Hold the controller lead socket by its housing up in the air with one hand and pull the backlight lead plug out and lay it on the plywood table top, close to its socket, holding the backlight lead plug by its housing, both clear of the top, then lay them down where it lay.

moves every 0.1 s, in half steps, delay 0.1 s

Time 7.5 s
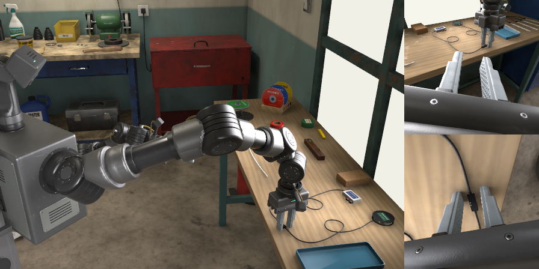C525 R564693501498600504408500461019e512597470 L498655546591513461459523412026e390685598

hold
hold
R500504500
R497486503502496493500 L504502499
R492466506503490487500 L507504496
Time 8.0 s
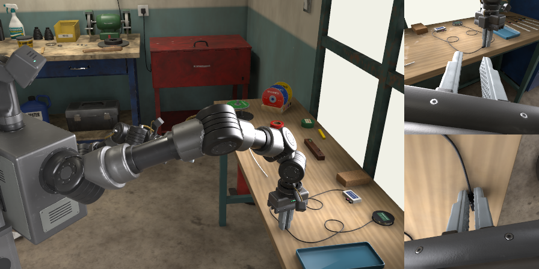C525 R564693501498600505408500461009e512597470 L498655546591513461459523412026e390685598

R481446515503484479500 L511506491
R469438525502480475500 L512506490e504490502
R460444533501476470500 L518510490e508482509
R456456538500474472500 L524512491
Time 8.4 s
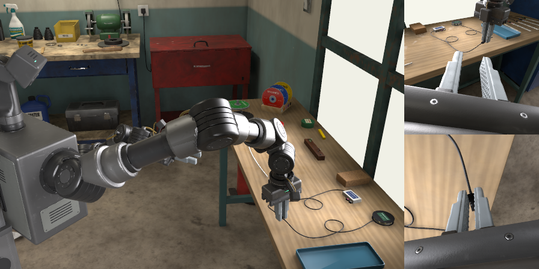C525 R561684504511599507413513452010e508589463 L500656544591513461459523412026e391685598

R452466542498472476500 L527514486
R447470546497470477500e474458503 L530514483e514486491
R441474551495468481500 L529516482e514478499
R436474555493466485500 L527514486e515480496
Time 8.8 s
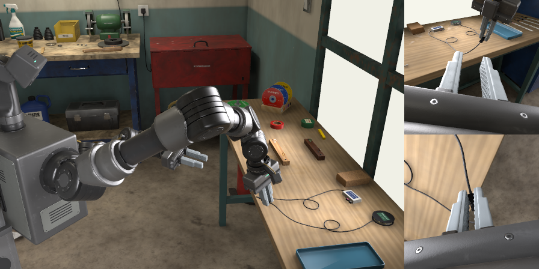C525 R551676512527596510428528436009e502580459 L506659542591513461459523412026e394682597

R433476557492466491500e489480522 L527514486e516480494
R433478557492468496500e500494518 L525514487e515478496
R439480552491472502500e504500520 L523512487e513482494
R447482543494476505500e502500522 L518510488e511492488
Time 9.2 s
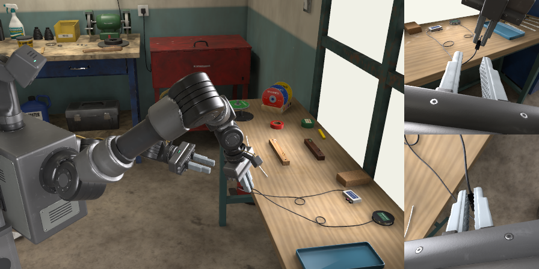C525 R538671524532594513448529420009e499575464 L511662539591513461459523412026e397677596

R457482536494482505500e503502516 L516508492
R466482528497488505500e501500514 L512506493
R481490515 L508504494
hold
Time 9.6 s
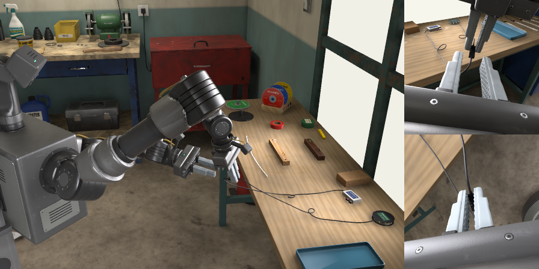C525 R529668531528595513458524412009e499575467 L515664537591513461459523412026e399676594

R498500501500500500500
hold
hold
hold
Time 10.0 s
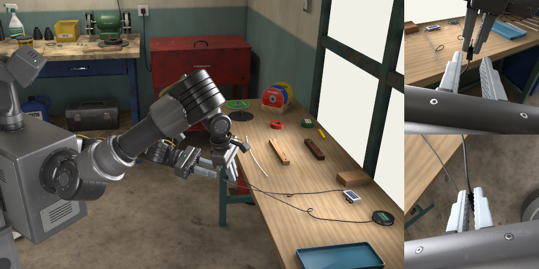C525 R528667532527595513459523412009e499575468 L516664536591513461459523412026e399675593

hold
Le502486512
Le505468525
Le505456532
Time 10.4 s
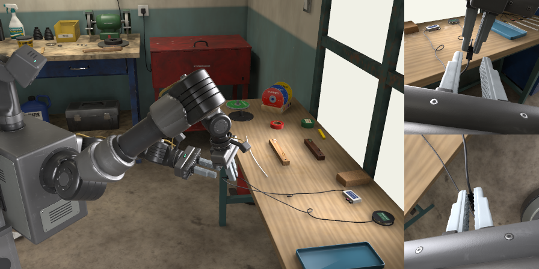C525 R528667532527595513459523412009e499575468 L516664536591513461459523412026e399675594

L500498500500502500497e507452531
L506504498e510458518
L519516495e513474497
L528522490
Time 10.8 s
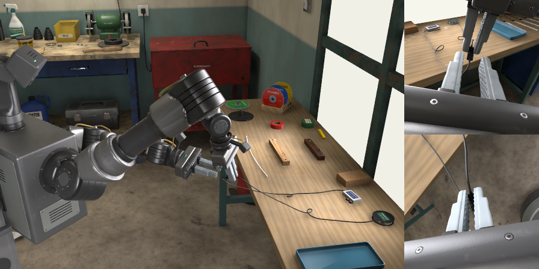C525 R528667532527595513459523412009e499575468 L516665536591513461459523412023e401666600

L531522490
L525518492
L517514496
L510508497
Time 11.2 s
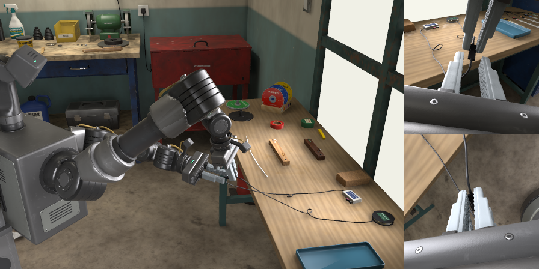C525 R528667532527595513459523412009e499575468 L522669535591513461459523412023e404664595

hold
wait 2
L500500500500500500477
hold
hold
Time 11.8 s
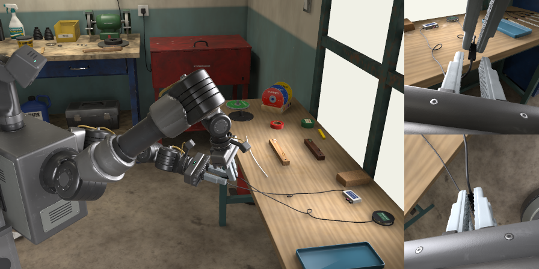C525 R528667532527595513459523412009e499575468 L523670534591513461459523412023e405665593

hold
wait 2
R500498500
R503498497
R507498496
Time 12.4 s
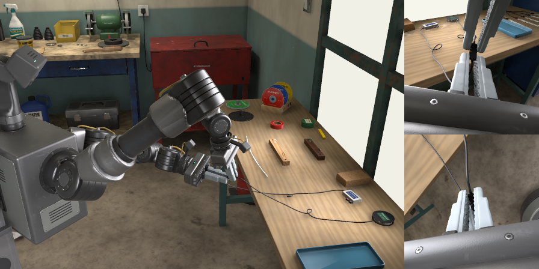C525 R528667532527595512459523412009e499575468 L523670534591513461459523412009e405665593

R513496494
R516496492
R520494489
R518494490
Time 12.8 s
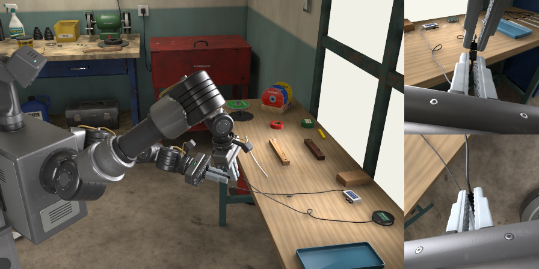C525 R529667531527596513459523412009e499575467 L524670534591513461459523412009e405664592

R517494489
R517496489
hold
hold
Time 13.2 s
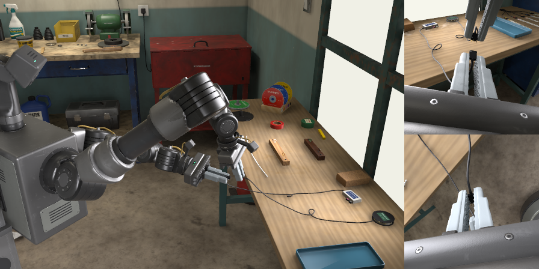C525 R533666529527595513459523412009e500576465 L523670534591513461459523412009e405665593

L498498501
R500498500
R500498500
hold
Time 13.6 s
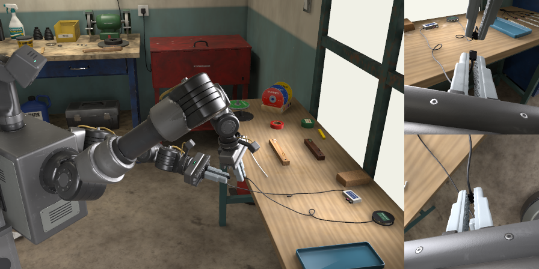C525 R534666529527595513459523412009e500576465 L523670534591513461459523412009e405664593

R503500497
R514504486503506497500
R530508470506512495500
R544514453512518495500
R555518444516524497500
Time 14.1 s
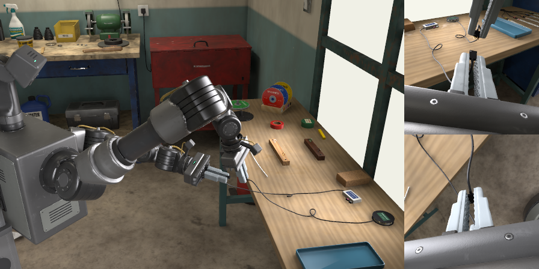C525 R537666526529595513456526414009e500577461 L523670534591513461459523412009e405664593

R558524442517528502500
R557526443516530507500
R551526448516528516500
R546526452514528520500
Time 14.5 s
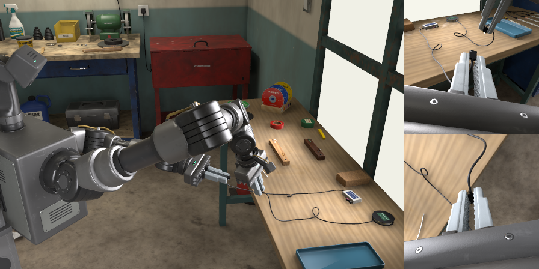C525 R548671515531593519441534427009e503587448 L523670534591513461459523412009e405664593

R543528457512526524500
R539530460509522526500
R535530464506520529500
R533534468504520530500
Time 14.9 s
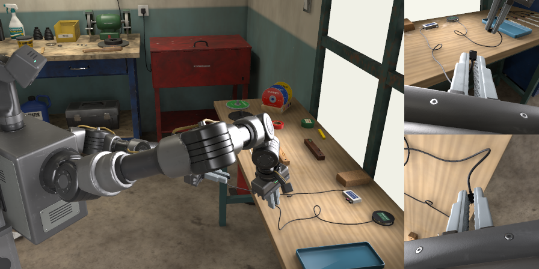C525 R557677506518596522423528442009e506595444 L523670534591513461459523412009e405664593

R531536472503520529500
R528540474503518529500
R522544479502516527500
R514544486501514523500
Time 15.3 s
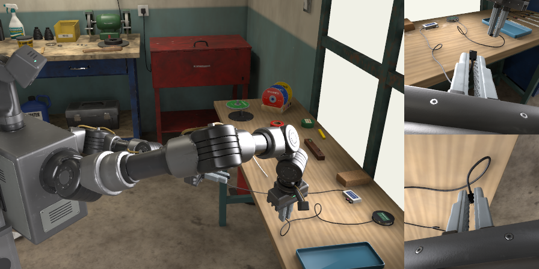C525 R564684499500597523412511454009e510599451 L523670534591513461459523412009e405664593

R508536494500508516500
R502526499501504507500
R500514500
hold
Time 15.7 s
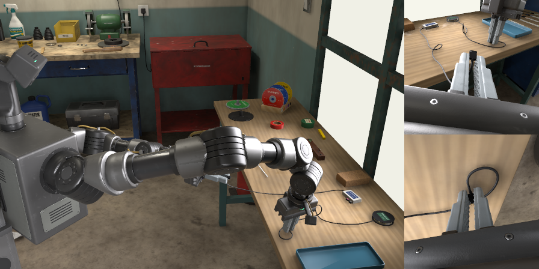C525 R566692498490597524408500460009e514604458 L523670534591513461459523412009e405664593

hold
hold
R500502500498500501517
hold
hold
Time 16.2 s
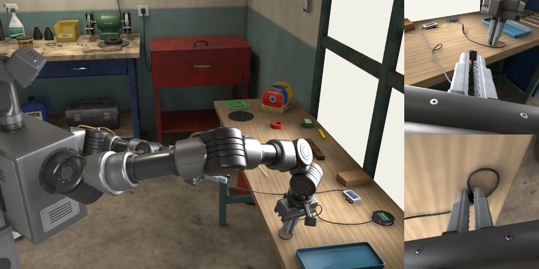C525 R566692498490597524408500460009e514605458 L523670534591513461459523412009e405664593

hold
R498498501502500499500
R497480503502496493500
R494460508501492486500
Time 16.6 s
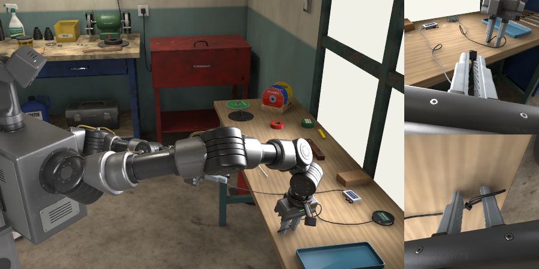C525 R566692497490597524408500460026e514605458 L523670534591513461459523412009e405665593

R486446514502488477500
R478444521503484472500
R473448524502482467500
R470454527500480469500
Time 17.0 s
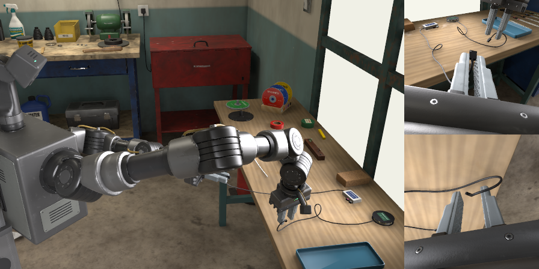C525 R563683500502597525413514453026e509599449 L523670534591513461459523412009e405664593

R466460531499480470500
R461462537497478471500
R455462542494476474500e487482487
R452464545492472478500e490474503
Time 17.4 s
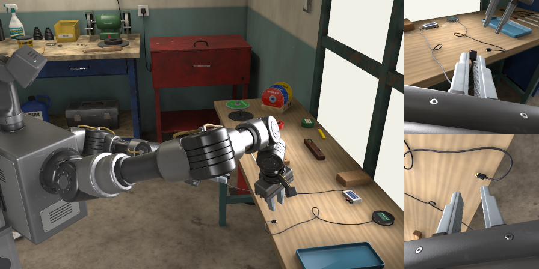C525 R557675506520594526425532441026e505596440 L523670534591513461458523412009e405664593

R447468552490470485500
R439472558490468490500
R434478562486470499500
R431482561487470506500
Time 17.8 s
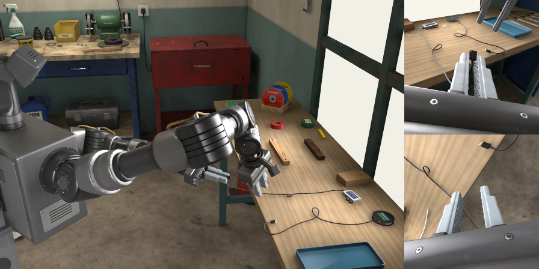C525 R544667518526593525446535424026e502585447 L523670534591513461459523412009e405664593

R438490556488474510500
R444498549490480513500
R453508541493486511500
R464512532
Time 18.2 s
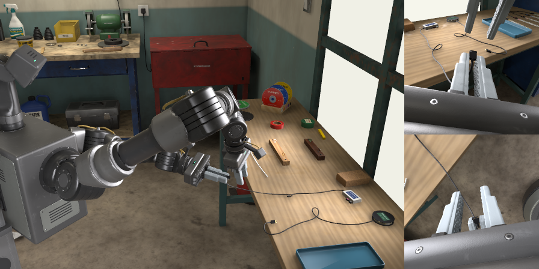C525 R533666528517596520457526414026e501580457 L523670534591513461459523412009e405664593

R474512522500498503500
R480510514
hold
R497502503
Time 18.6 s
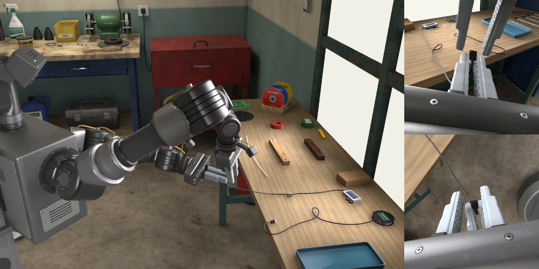C525 R527668533514597520459523412026e502579462 L523670534591513461459523412009e405664593

hold
hold
R500500500500500500474
hold
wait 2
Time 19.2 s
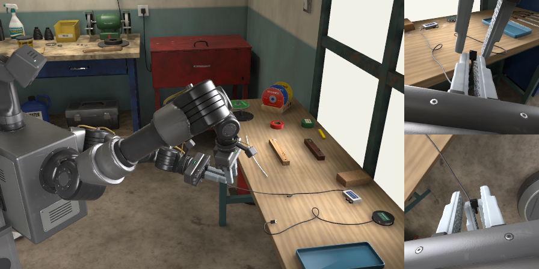C525 R526669533513597520459524412022e502579463 L523670534591513461459523412009e405664593

hold
hold
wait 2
L499500498500500500523
hold
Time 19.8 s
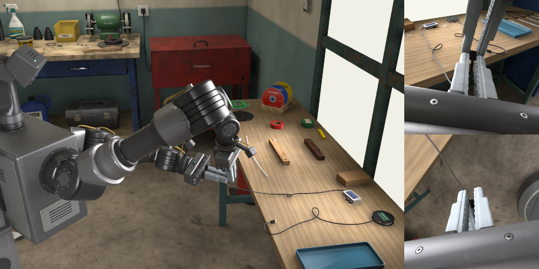C525 R526669533513597520459523412009e502579463 L523670534591513461459523412009e405664593

R498498501
hold
R503500497 L495496504
R521502488502504496500 L482484512
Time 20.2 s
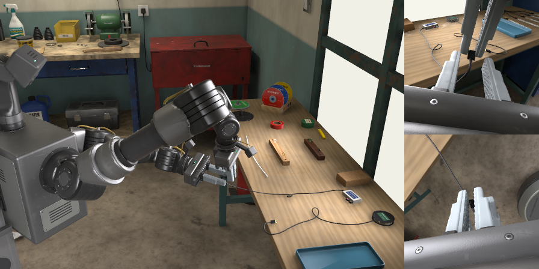C525 R526668533513597520459524412009e502579463 L523670534591513461459523412032e405664593

R543504480502510490500 L465468521
R566510477506520485500 L453458528
R583514475507526486500 L449454529
R596518475506532492500 L449456529
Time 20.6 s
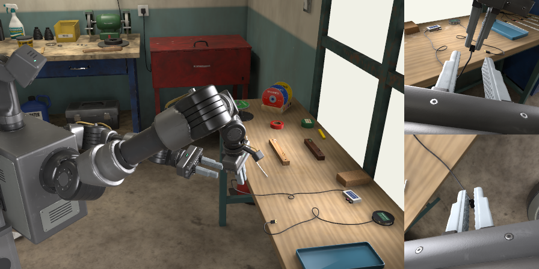C525 R536670529522595521452529417009e503581460 L516664538591513461459523412032e401663600

R602522476504534499500 L453460525
R596524481502534509500 L464468522
R588526484498532517500 L473476517
R578528485493530524500 L485486507
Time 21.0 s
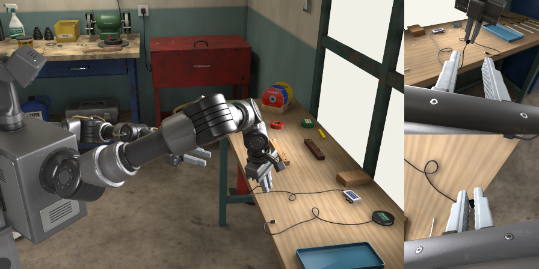C525 R556674525523596518434529431009e507586462 L507656543591513461459523412032e396661610

R568530483492526528500
R562536478490522529500
R552540472490520529500 L500500500
R529546463492514522500
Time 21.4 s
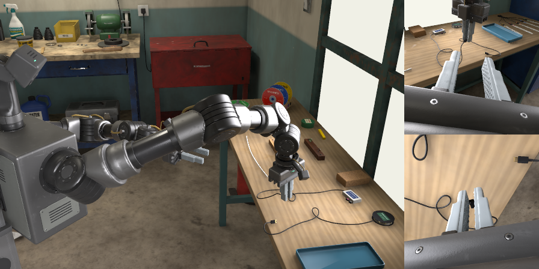C525 R570681521506599508419510443009e511594480 L506655544591513461459523412032e395660612

R506548454494510515500
R486542452
R473530460
R472520472
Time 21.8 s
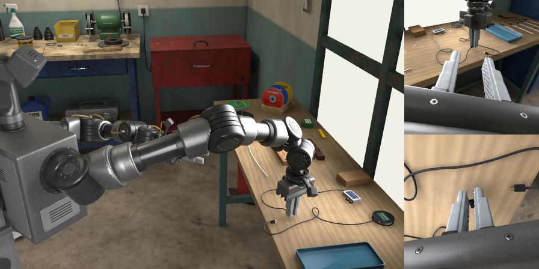C525 R570691511497600505415500448009e514602482 L506655544591513461459523412032e395660612

R476512481
R487506490
hold
hold
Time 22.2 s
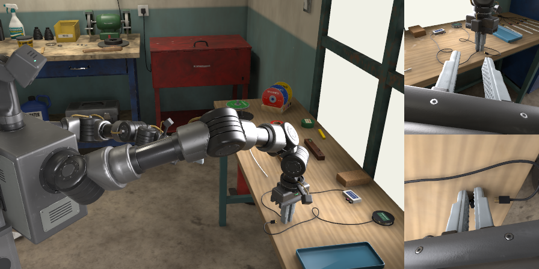C525 R567693509497600505415500448009e514601477 L506655544591513461459523412032e395660612

R500500500500500500512
hold
hold
hold
